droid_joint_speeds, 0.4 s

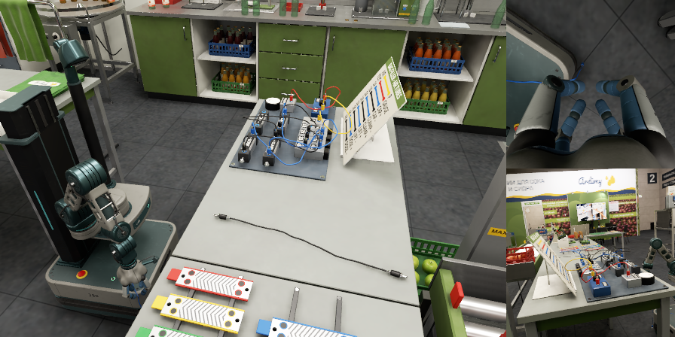R joints 98 -74 29 140 0 11 75, 259 -267 356, 0 0 -100, -17 -99 0, 33, tips 0 -26 157, 26 0 157, 0 26 157, -26 0 157. Torso joints 169. Base. Camera 871 -1044 1584, -14 80 -59, 99 17 -1

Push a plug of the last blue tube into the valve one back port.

[0.12, -0.16, 0.20, -0.08, 0.00, -0.10, 0.03, 0.79, 0.000, 0.000, 0.000, 0.000, 0.000, 0.000, 0.000, 0.000, 0.000, 0.000, 0.000, 0.000, 0.002, 0.000, 0.000, 0.000]
